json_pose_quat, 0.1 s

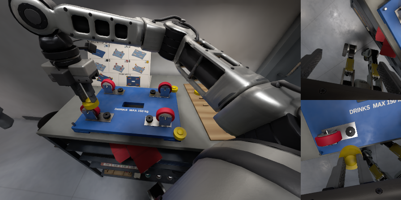R 432 -17 1045, -1 -1 -100, -64 -77 1, 22. L 359 179 1106, 0 0 -100, 0 -100 0, 110. Base. Head -34 42. Camera 109 -47 1262, 62 -42 -67, -56 -83 0
{"right": {"position": [0.432, -0.017, 1.045], "rotation": [0.006, 0.941, -0.339, -0.002], "gripper": 0.022}, "left": {"position": [0.359, 0.179, 1.106], "rotation": [0.001, -1.000, 0.000, 0.000], "gripper": 0.110}, "base": [0.000, 0.000, 0.000], "head": [-0.593, 0.731]}

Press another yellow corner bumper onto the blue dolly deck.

{"right": {"position": [0.459, 0.031, 1.039], "rotation": [0.000, 0.941, -0.337, -0.002], "gripper": 0.000}, "left": {"rotation": [0.000, -1.000, 0.000, 0.000]}}
